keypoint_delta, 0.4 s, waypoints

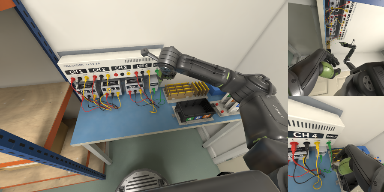R 92 385 450, -15 99 8, 51 1 86, 3, tips 14 34 124, 16 61 126, 6 43 74, -10 40 65, -22 39 59. L -217 563 -60, 75 -66 5, -7 -15 -99, 10, tips 15 -34 125, 21 -59 126, 4 -59 126, -13 -60 122, -28 -62 109. Base. Head -9 49. Camera 610, 0 75 66, 100 0 0

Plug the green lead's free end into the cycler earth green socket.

R463523496549504520529498517t501504499i500495500m500500499r500500500l500500500 L500500500501501504500499495t500500500m500500500r500500500l500500500 B500500500
